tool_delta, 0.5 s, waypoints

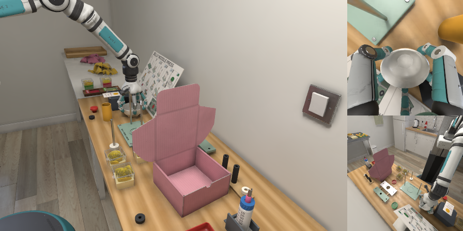R -200 558 1159, 0 100 0, -34 0 94, 97, tips 0 -58 146, 53 -18 146, 33 44 146, -33 45 147, -53 -18 146. Base. Camera 606, 1 46 89, 100 -3 0

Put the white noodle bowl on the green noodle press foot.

R500500403500500505485t500508499i482508497m489486497r512486497l518507497
